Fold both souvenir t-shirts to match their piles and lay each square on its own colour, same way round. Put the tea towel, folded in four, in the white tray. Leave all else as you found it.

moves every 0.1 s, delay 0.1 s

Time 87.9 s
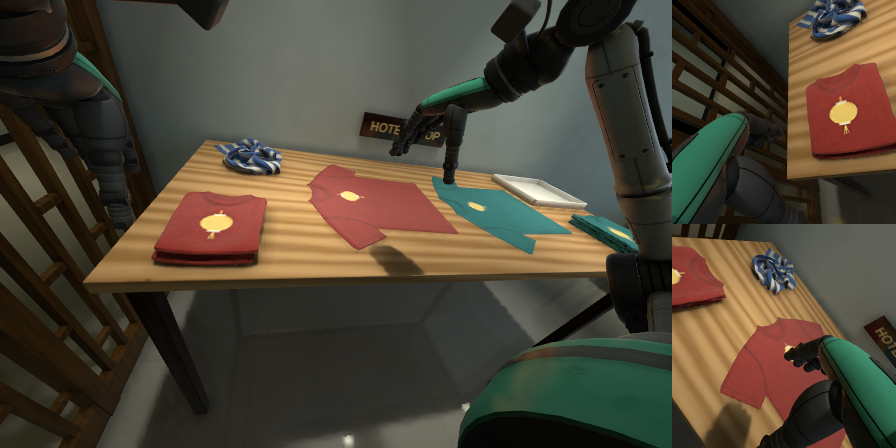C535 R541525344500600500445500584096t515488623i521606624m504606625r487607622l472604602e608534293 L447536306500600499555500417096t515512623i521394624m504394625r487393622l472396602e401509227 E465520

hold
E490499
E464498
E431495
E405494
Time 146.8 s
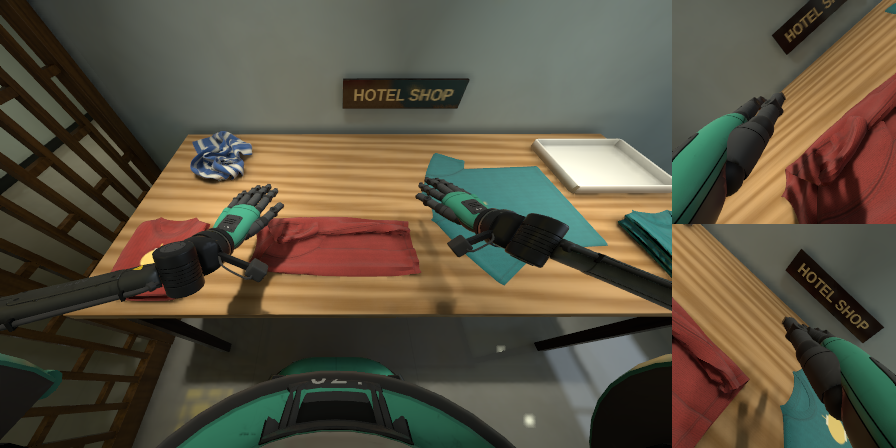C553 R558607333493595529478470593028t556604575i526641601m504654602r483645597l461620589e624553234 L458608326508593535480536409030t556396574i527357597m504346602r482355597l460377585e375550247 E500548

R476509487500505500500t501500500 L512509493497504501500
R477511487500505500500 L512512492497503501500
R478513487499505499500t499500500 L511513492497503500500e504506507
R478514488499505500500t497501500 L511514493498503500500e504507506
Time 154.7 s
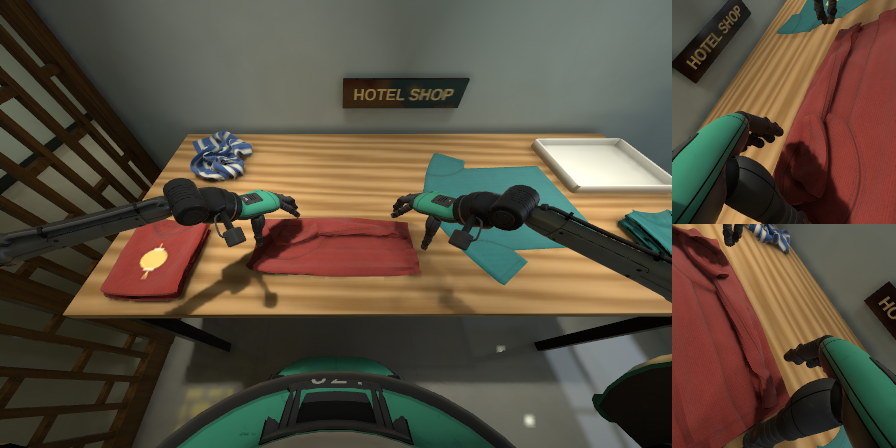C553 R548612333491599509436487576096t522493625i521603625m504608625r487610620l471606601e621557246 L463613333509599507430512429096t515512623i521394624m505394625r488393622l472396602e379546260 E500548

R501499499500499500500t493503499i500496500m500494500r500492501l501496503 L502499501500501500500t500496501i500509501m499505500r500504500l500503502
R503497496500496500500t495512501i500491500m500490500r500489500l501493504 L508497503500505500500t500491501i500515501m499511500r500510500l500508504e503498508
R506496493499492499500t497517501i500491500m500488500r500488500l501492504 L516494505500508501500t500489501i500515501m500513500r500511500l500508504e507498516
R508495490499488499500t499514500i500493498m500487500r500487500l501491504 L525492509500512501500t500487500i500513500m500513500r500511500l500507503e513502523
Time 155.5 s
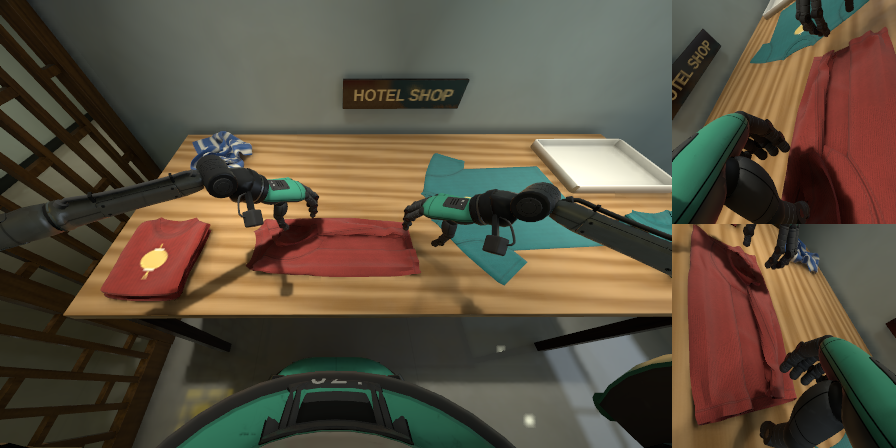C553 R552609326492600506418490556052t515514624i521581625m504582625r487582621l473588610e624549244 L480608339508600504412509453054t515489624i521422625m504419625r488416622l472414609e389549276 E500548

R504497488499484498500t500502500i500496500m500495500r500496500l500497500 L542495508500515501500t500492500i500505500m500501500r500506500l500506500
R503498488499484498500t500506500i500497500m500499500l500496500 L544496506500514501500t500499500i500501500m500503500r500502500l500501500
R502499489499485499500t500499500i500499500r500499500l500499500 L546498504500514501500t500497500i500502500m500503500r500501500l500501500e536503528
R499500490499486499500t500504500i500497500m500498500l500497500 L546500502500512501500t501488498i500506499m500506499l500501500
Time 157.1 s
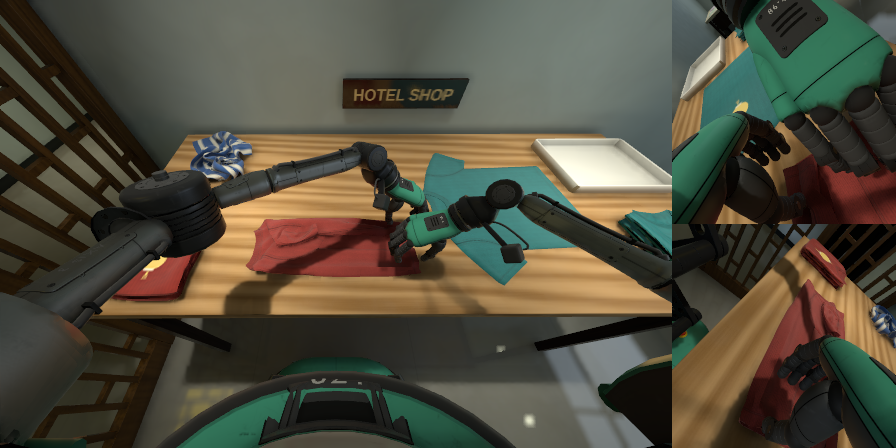C553 R544615315496600500400496499046t515516624i521577625m504577625r487578621l472580609e618560251 L542615340503600500400503500046t515484624i521423625m504422625r488422622l472420609e447556299 E500548

hold
L500500500
hold
R500502500 L500502500
R499505500 L500505501
R499508499 L501510501500499500500
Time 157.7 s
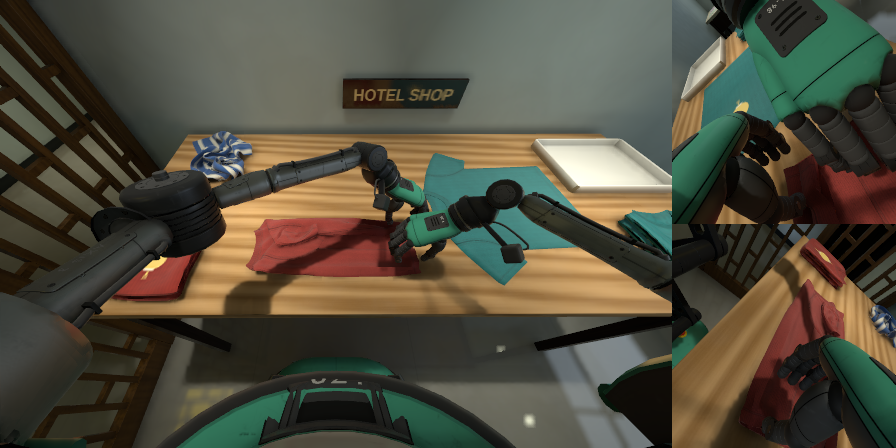C553 R544616315496600500400496500046t515516624i521577625m504577625r487578621l472580609e618561251 L543616340503600500400503500046t515484624i521423625m504422625r488422622l472420609e447556299 E500548

R499511499 L501513501
R500513499 L501514501
R500514500500500499500 L500514501
R500512500 L500512500
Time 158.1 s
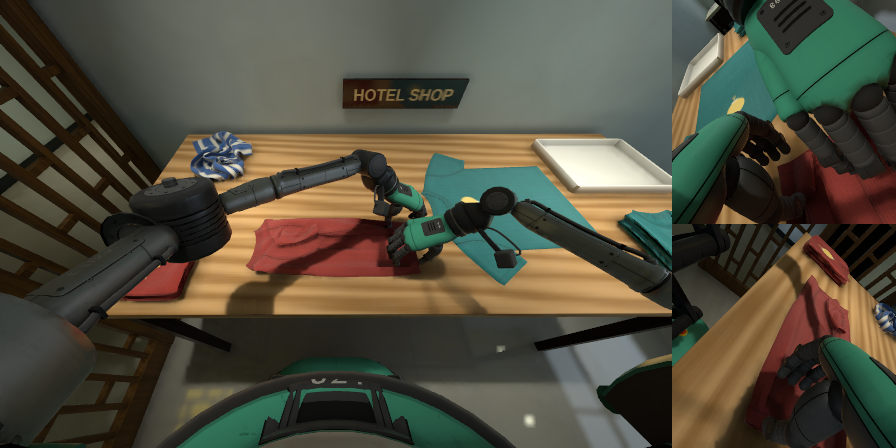C553 R544621314496600500400496500046t515516624i521577625m504577625r487578621l472580609e617563251 L543621341503600500400503499046t515484624i521423625m504422625r488422622l472420609e449559298 E500548

R499508500500500500500 L500509500
R500504500 L500505499
R500502500
hold
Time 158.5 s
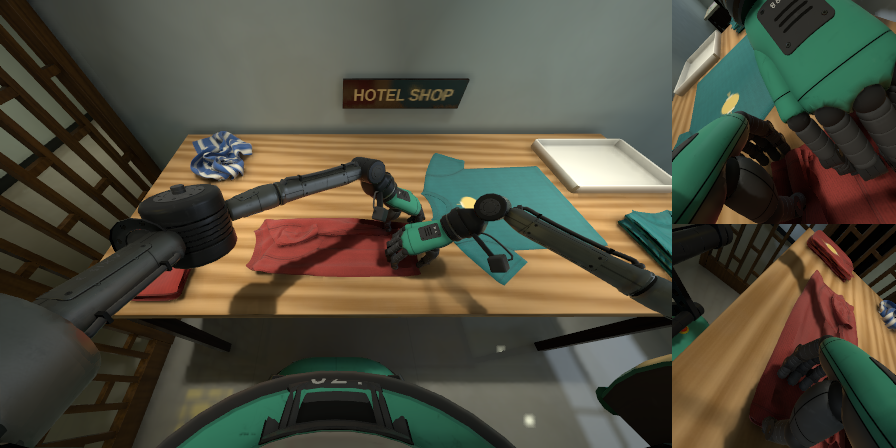C553 R544624315497600500400497500046t515516624i521577625m504577625r487578621l472580609e616564251 L543624341503600500400503499046t515484624i521423625m504422625r488422622l472420609e450560297 E500548

hold
hold
R500501500
R500502500 L500502500
R500503500 L500503500
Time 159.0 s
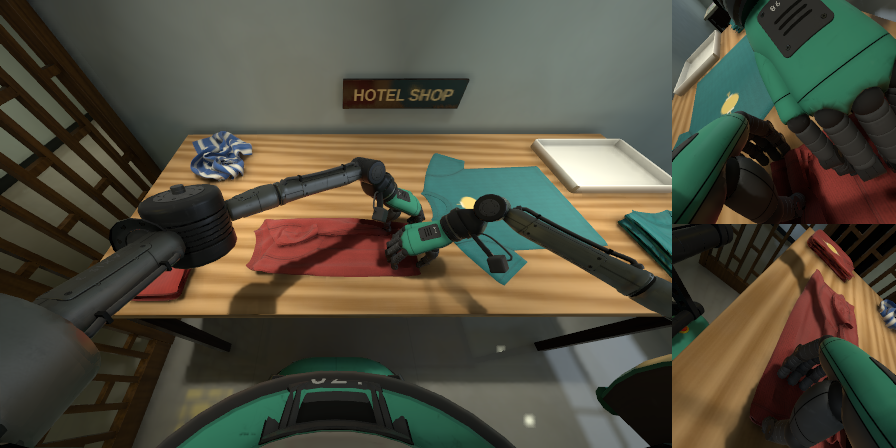C553 R544624315497600500400497500046t515516624i521577625m504577625r487578621l472580609e616564251 L543624341503600500400503499046t515484624i521423625m504422625r488422622l472420609e450560297 E500548

R500503500 Lt501500501
hold
R500503500t500501500i500499500m500499500r500498500l500499500 Lt501498501i500502500m500502500r500502500
R499503500t500507500i500497500r500494500l500494500 L499503501t501493499i500504500r500506500l500506500
Rt501517497i500492499m500496499 L498503500t502483497i500509499m500505499r500506500l500507500
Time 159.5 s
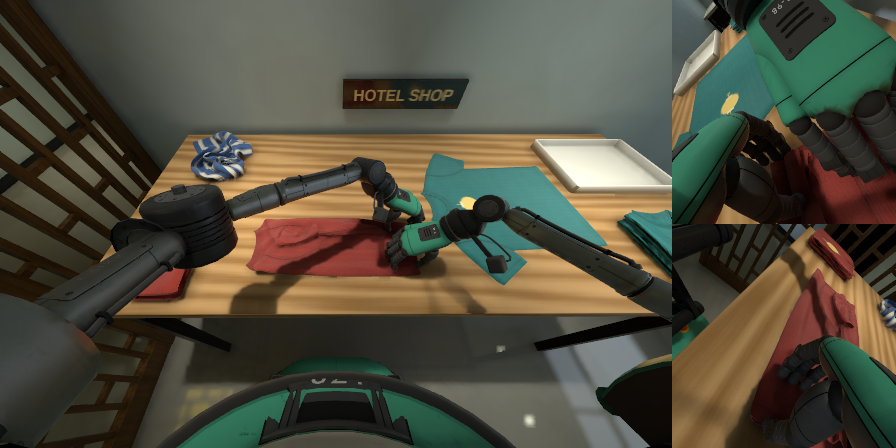C553 R544625315497600500400497500044t515517624i521576625m504576625r487575621l472578609e616564251 L543624341503600501400503499044t514483625i521425625m504424625r488424622l472421610e450560298 E500548

R498503500t502526494i500487498m500493499l500495500 L497503500t503473493i500513497m500507498r500506500l500506500
R498502500t502523494i500487498m500492499r500497500l500496500 Lt502475493i500513497m500508498r500505500l500504500
R498502500t501515496i500489498m500492499r500495500l500495500 L499502500t501483495i500510498m500507499r500505500l500505500
R498502499t501508498i500492498m500493499r500494500l500494500 L499501500i500506499m500506500r500505500l500506500
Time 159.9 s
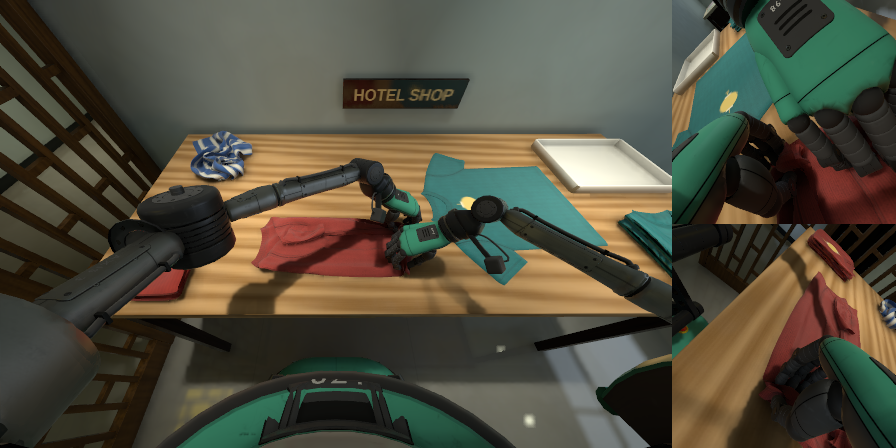C553 R543625315497600500400497500008t517543619i521563623m504568624r487569621l472571609e616565251 L542625341503600500400503499008t516458619i521438623m504432623r488431622l472429610e449561297 E500548

Rt500503500i500494499m500495500r500494500l500494500 L498501500t500496500m500505500r500505500l500505500
R499502499t500502500m500496500r500495500l500495500 L498502500i500505500m500504500r500505500l500505500
R498502500t500503499m500496500r500496500l500496500 L498502500m500504500r500504500l500504500
R498503500t500505499i499494499m500496500r500496500l501497500 L497503500i500506499r500504500l500504500
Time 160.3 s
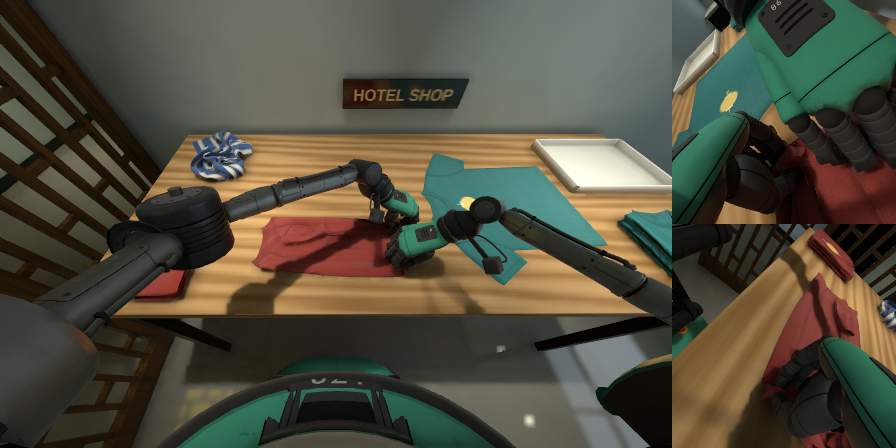C553 R542625315497600500400497500005t516542620i521560623m504564623r487563621l472565609e615565251 L542625341504600500400504499005t516457620i521438624m504436624r488437622l472436610e449561297 E500548

Rt501509497i499493498m500495499l501497500 Lt501493498i499508498m500504499l500503500
R499503500t501510496i500493498 L497503500i499509498m500504499r500503500
R498503500t501512495i500491497m500495499r500498500l500498500 L497504500t501489496i499510497m500505499l500502500
R498503500 L496504501t501488496i500511497m500505499r500502500
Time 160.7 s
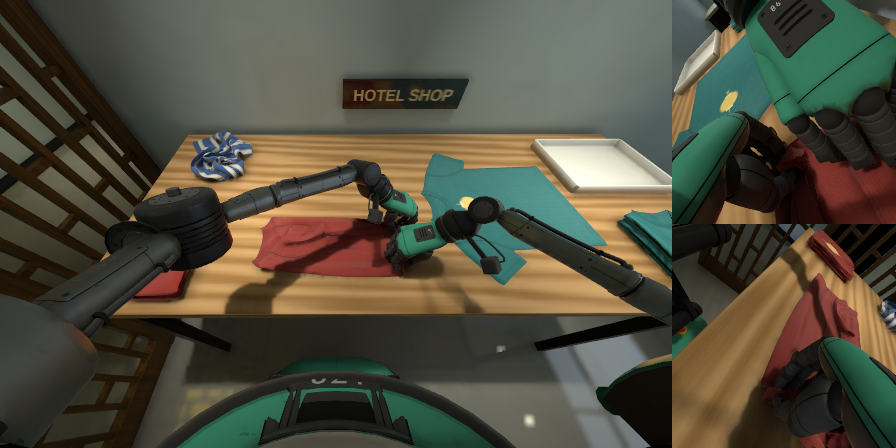C553 R542625315497600500400497500003t516543620i521559624m504561623r487560621l473561609e615565252 L541625341504600501400504499003t516457620i520439625m504439624r488441622l472439610e448561297 E500548

R498503499r500498500l500498500 L496504501t501488495i500512496m501505499l500502500
R498503500t501512495m501496499 L496504501t501487495i500513496m501506498r500502500
R498503500t501513495i500490497 Ll501502500
R498502500m500496499r500499500 L496505500r500502500
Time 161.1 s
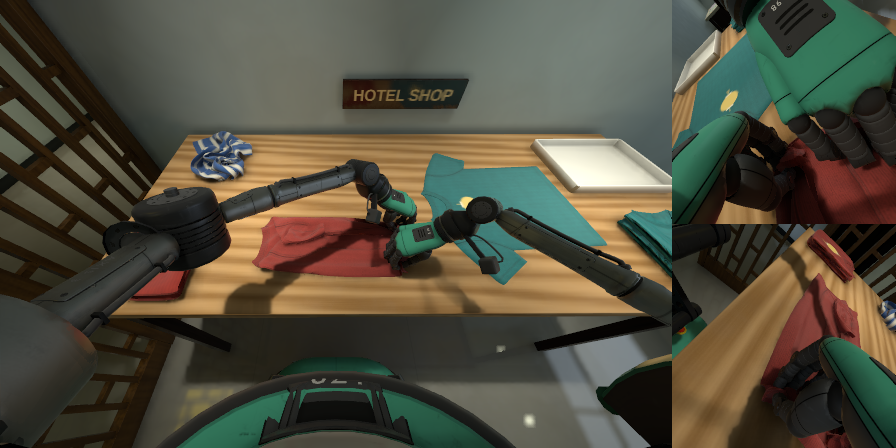C553 R541625315497600500400497500002t516542620i521559624m504560623r487558621l473560609e615566252 L540625341504600501400504499002t517456621i521438625m504440624r488443622l472441610e447561297 E500548

Lt501487494i499514495m500506498
Rt501514495i499489497m500495499r500498500l500499500 L497504500l500501500
R499503500
Ri499489496m500494499l500498500
Rt502516494i499488496r500498500 Lt501486494m500506498
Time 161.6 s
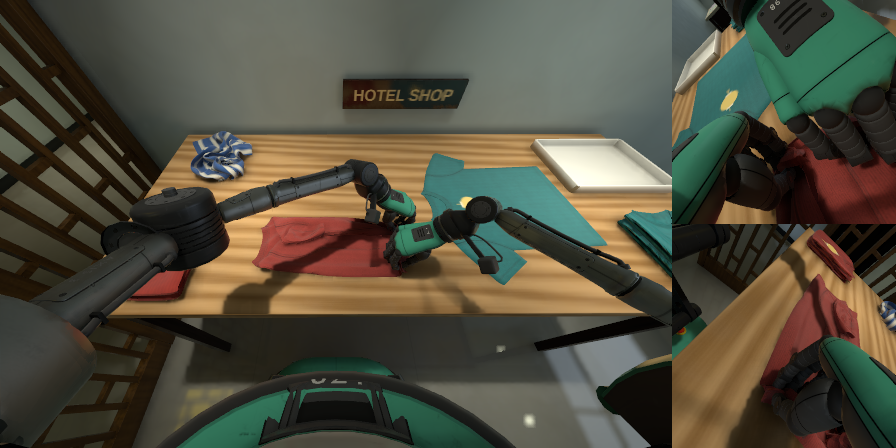C553 R540625315497600500400497500002t516542622i521559625m504559624r487556622l473558609e615566252 L540625341504600501400504499002t517456621i521438625m504440625r488444622l473442610e447561297 E500548

Rt502516493m500494498l500498500
R500503500r500498500 Li499515495r500501500
Rt502517493i500487495m501494498 Ll500501500
Rl500499500
Rm501493498r500498500 Lm500507498
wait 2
R499498500 L498498501
R498492500 L497491501499500500500i499515495r500501500
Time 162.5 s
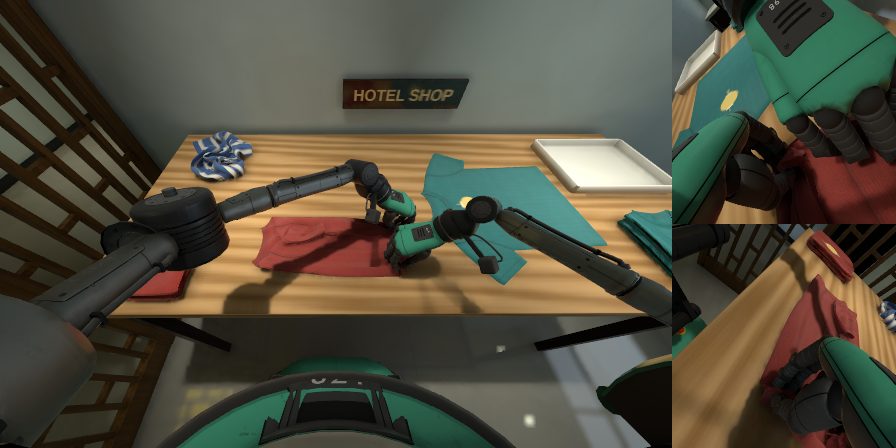C553 R540624315497600500400497500001t517542622i522559625m504559625r487554622l472556609e615566252 L540625341504600500400504499001t516456621i521439625m504441625r488445622l472443610e446561297 E500548

R496484500499500499500t501518492i498486495l500499500 L495481501t501485493l500501500
R493476500500500498500 L493473501500500499500i500515495
R490473500m500493497 L491470501500501498500t502484493
R488473501500500498500m500492497r500499499 L488472500
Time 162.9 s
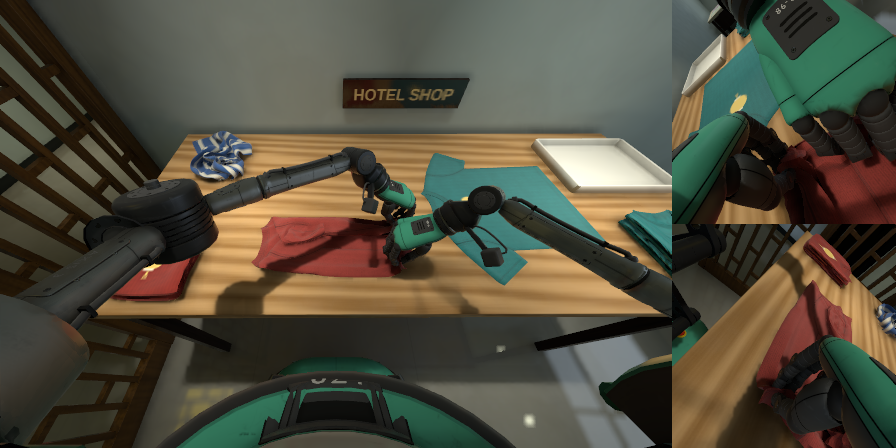C553 R538616315499600500400499500001t516543622i521559625m504559625r487554622l472555609e615564254 L537615341506600500400506500001t516457621i521439625m504442625r488446622l472444610e441558299 E500548

R485475501 L485473501500500497500i499515495m501506498
R482476501500500498500 L482475502500500496500r500501500
R479478501500500498500t502518492 L479478501499500496500t501483493i498515495e475493500
R477479501500500498500i500485495l500499500 L477479501499500497500i498516494m500506497l500501500
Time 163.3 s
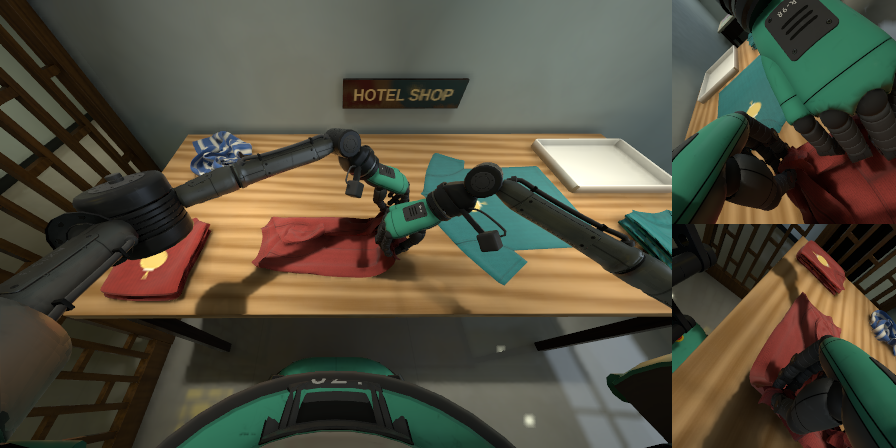C553 R530605315501600500400501500001t516542622i520559625m504558626r487553621l472555609e612565259 L530604342510599500401510500001t517457622i521440626m504443625r488447622l472444610e431555299 E500548

R476482501500500497500r500499500 L475482501500500496500
R474484501500500497500t502519492 L474484501500500495500t502482492r500501500
R472487501500500497500 L472487501499500495500l500501500
R472488501500500497500i498485494m500492497 L471488502499500495500
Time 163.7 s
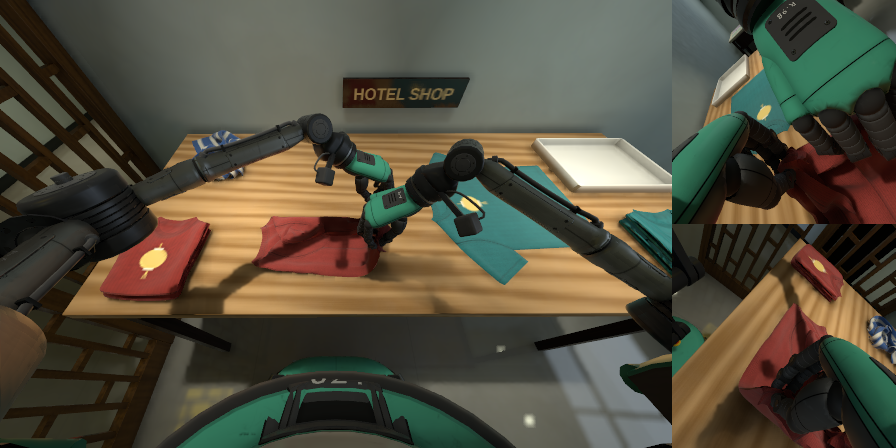C553 R520598316506600500400506500001t517542622i522558626m504558626r487552621l472554609e605567269 L519597342517599500401517499001t516457622i520440626m504443625r488448622l472445610e420554296 E500548

R471490501500500497500t501520491r501499500l500499500 L471490502500500495500
R471492501500500497500m500491496 L470492501500500495500
R470494501500500497500i499484494 L470494501500500495500
R470496501500500497500r500499500 L469497501500501495500e478501486
